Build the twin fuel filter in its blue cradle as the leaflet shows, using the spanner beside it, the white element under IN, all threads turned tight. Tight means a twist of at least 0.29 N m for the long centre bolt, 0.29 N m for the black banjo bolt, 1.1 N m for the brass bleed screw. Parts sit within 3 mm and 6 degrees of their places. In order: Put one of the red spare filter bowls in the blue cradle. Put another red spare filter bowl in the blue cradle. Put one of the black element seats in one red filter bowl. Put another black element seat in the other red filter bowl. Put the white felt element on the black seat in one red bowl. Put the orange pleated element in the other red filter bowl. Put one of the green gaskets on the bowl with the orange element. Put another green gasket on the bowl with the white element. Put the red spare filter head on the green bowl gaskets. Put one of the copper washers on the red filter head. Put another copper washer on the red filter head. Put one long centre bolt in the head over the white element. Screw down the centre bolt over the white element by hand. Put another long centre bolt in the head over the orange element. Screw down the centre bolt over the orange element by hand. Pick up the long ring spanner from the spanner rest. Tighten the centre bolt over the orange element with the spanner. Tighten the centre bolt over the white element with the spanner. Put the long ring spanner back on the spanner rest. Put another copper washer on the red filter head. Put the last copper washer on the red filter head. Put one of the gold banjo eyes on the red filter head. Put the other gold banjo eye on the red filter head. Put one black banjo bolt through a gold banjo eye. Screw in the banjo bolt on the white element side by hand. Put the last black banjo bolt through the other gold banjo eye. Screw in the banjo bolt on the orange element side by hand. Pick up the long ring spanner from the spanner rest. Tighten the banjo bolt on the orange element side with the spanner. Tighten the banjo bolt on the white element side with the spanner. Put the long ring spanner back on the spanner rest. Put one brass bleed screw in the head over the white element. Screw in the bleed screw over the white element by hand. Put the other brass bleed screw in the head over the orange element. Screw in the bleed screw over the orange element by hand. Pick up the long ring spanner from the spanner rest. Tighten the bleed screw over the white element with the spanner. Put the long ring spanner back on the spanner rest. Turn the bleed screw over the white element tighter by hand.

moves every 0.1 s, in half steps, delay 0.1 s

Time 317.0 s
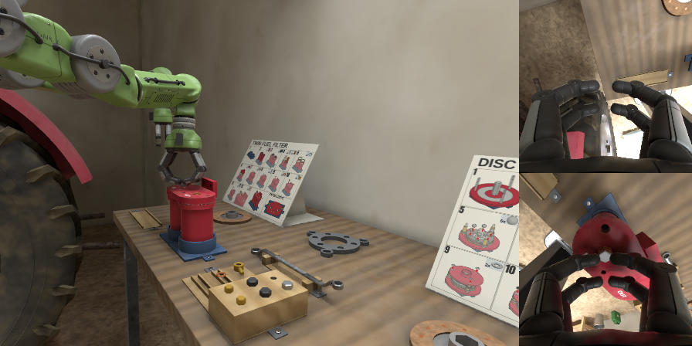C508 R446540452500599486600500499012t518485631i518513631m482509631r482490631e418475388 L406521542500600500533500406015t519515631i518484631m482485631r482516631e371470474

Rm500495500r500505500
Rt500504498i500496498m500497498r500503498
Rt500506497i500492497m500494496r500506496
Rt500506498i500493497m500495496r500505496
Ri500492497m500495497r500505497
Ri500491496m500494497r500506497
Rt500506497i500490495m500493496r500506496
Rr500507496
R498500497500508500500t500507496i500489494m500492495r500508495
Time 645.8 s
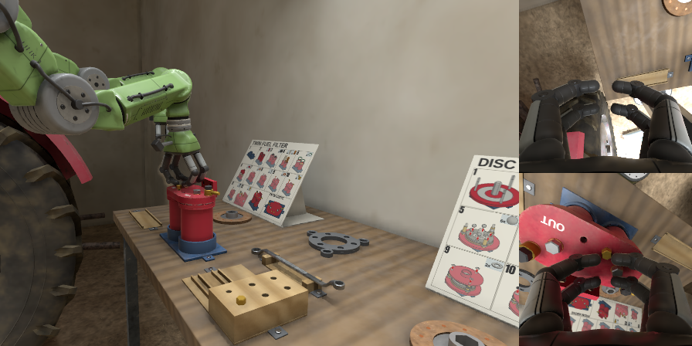C508 R447540452504599513404500528013t518487630i518515631m482515630r482485631e414493374 L406521542500600499533500406015t519515631i518484631m482485631r482516631e371472475

R484500495501380502500i500499500
R486500491500380500500
R488500487500380500500i500497499
R489500486500380500500
R491500484500380500500
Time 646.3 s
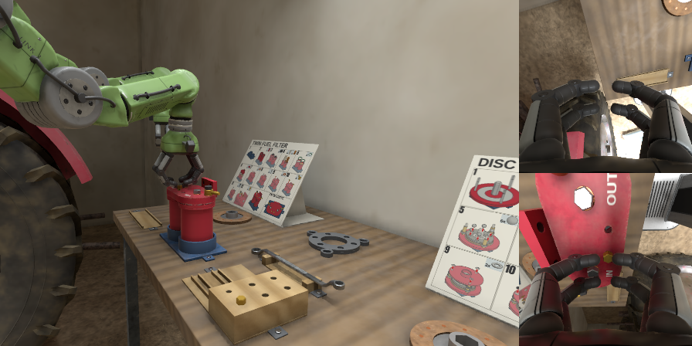C508 R443540450490599509430500428014t518486630i518516631m482515630r482485631e416489376 L406521542500600500533500406015t519515631i518484631m482485631r482516631e371472475

R494498482500380500500i500496499
R498498481500380500500
R501498482501380502500i500499500
R501498482501380502500
R507498482500380500500i500501500
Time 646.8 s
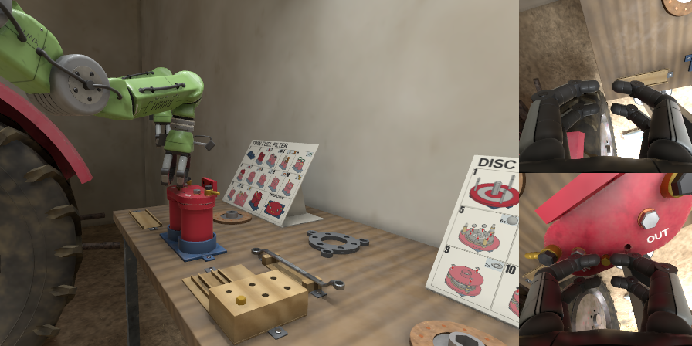C508 R442540446487599494542500409011t518486630i518513630m482515630r482485631e417483379 L406521542500600499533500406015t519515631i518484631m482485631r482516631e371472474

R510498483500380500500
R512498486500380500500
R512500489500388500500i500497500m500497500r500503500
R510500493500428500500i500495500m500495500r500505500
R504500495500472500500
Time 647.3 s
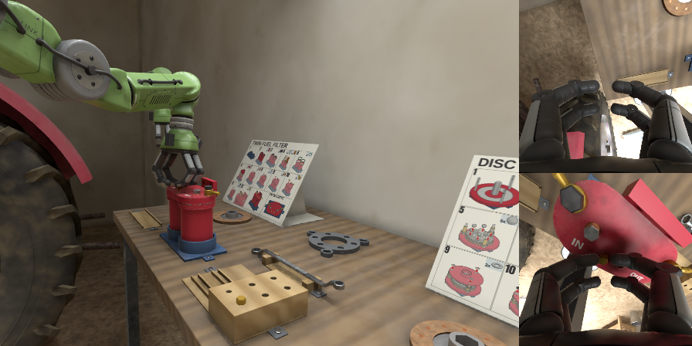C508 R445540443497599486598500479012t518485630i518513630m482514631r482486631e416478380 L405521542500600499533500406015t519515631i518484631m482485631r482516631e371472474

R502500496i500495500m500495500r500505500
Rt500501500i500495500m500495500r500505500
Ri500500501m500495500r500505500
Ri500499500m500499500r500501500
Rt500504498i500496497m500497497r500503497
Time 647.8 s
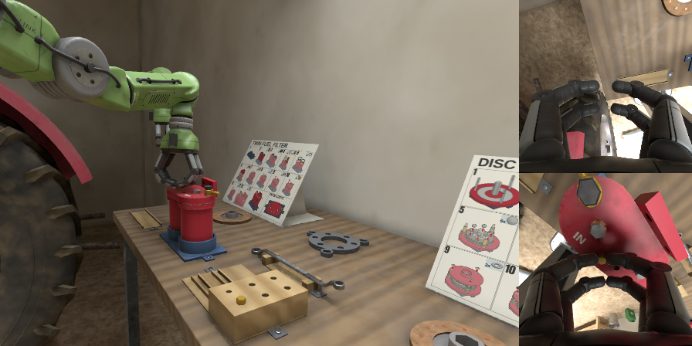C508 R446540443498599486599500484008t519484631i518509631m482507630r482493630e416478380 L406521542500600499533500406015t519515631i518484631m482485631r482516631e371472474

Rt500507497i500492495m500494495r500506495
Rt500508496i500490494m500491494r500509494
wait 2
R493500498500548500500
R488500501500598500500
R486500505500620500500
R486500508500620500500
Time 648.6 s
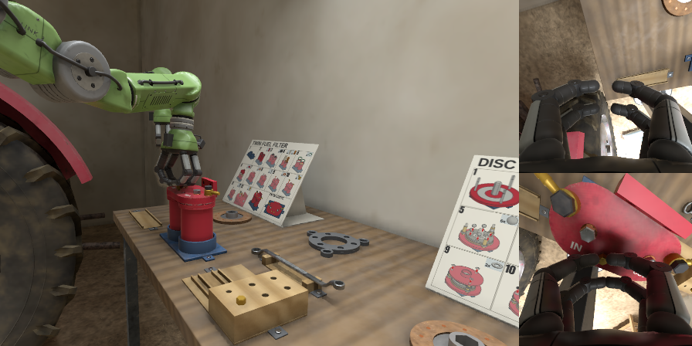C508 R444540444491599490575500434007t519485630i518509631m482506629r482494629e417481380 L406521542500600500533500406015t519515631i518484631m482485631r482516631e371472474

R488500511500620500500
R491500514500620500500
R495500516500620500500
R499500518500620500500
R503500520502620499500
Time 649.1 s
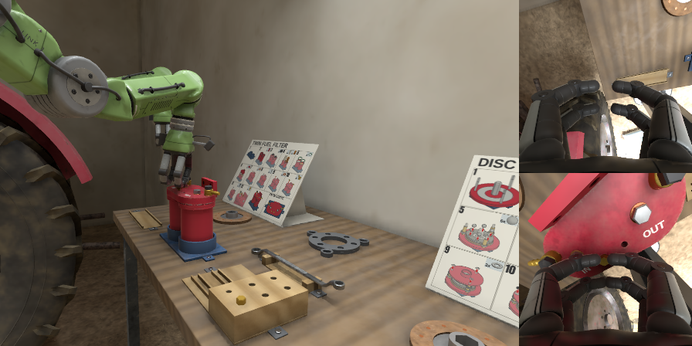C508 R442540447487599503476499403007t519487630i518511631m482506629r482494629e417487377 L406521542500600500533500406015t519515631i518484631m482485631r482516631e371472475

R507500520503620500500
R510500517503620500500t500504498i500487493
R514500515502618499500t500503498
R515500514502618499500
R517502510502620499500
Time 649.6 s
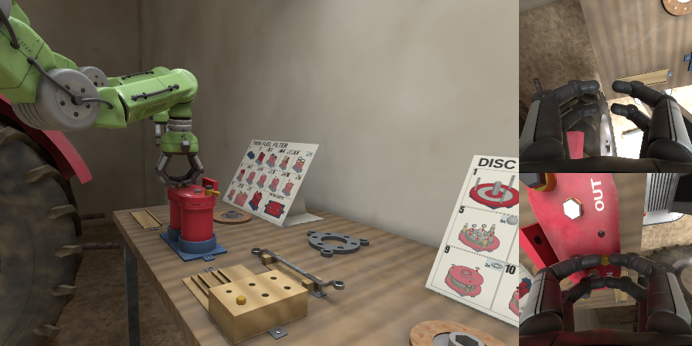C508 R445540450497599513403500476007t519488630i518511631m482506629r482494629e415492374 L405521542500600500533500406015t519515631i518484631m482485631r482516631e371472475

R518502507500620500500
R518502501500618500500
R519502498502620499500
R518502494502620499500
R516502488502620499500
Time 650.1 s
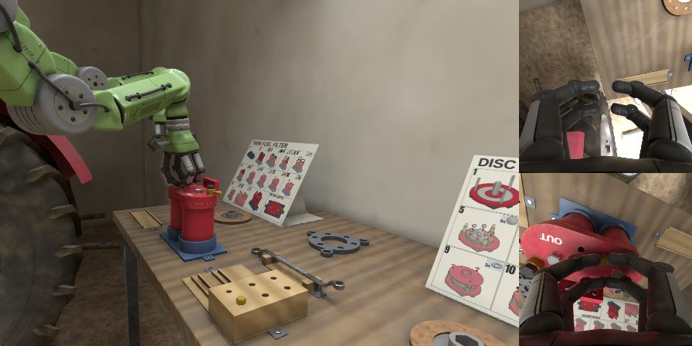C508 R449540450510599509434500575007t519487629i518510630m482506629r482494629e414494375 L405521542500600500533500406015t519515631i518484631m482485631r482516631e371472475

R514502485500620497500
R510502483499620498500
R507502480500620500500
R504502479502620499500
R503500480500612497500t500504499i500491495m500494497r500506497
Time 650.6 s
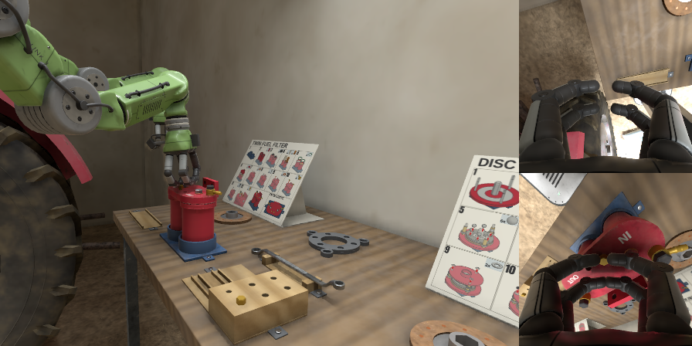C508 R449540446513599495536500593008t519486630i518510630m482506629r482494629e414493378 L405521542500600499533500406015t519515631i518484631m482485631r482516631e371472475

R502500486499572498500t500502499i500497498m500498499r500502499
R504500492500528500500t500500499i500501500m500501500r500499500
Rt500500499i500502500
Rt500499500i500503501m500502500r500498500
Rt500498500i500504500m500503500r500498500
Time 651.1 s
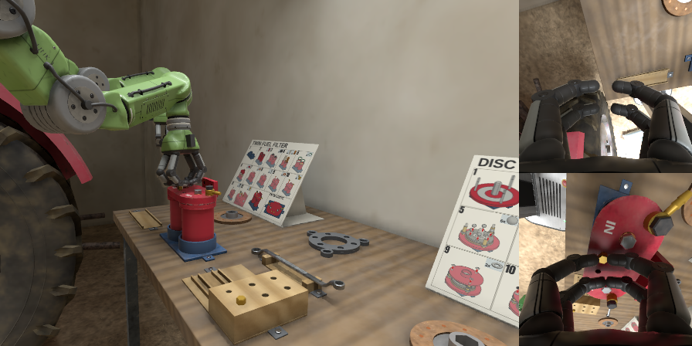C508 R450540444510599491564500577010t519485629i518511630m482507629r482493629e415493379 L406521542500600500533500406015t519515631i518484631m482485631r482516631e371472474

Rm500502500r500498500
Rt500498500
hold
hold
hold
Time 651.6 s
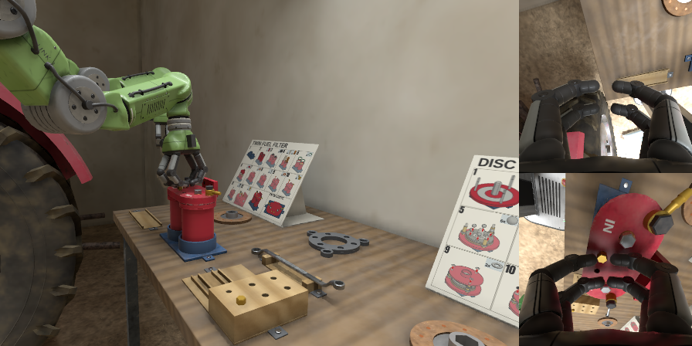C508 R450540445511599491563500577016t519482629i518514630m482509629r482491629e415493379 L406521542500600499533500406015t519515631i518484631m482485631r482516631e371472474

Rt500501500i500501500m500502500r500498500
Rt500503501m500504501r500495501
Rm500505501
hold
R503500500500474500500t500502500
R505500506500428500500
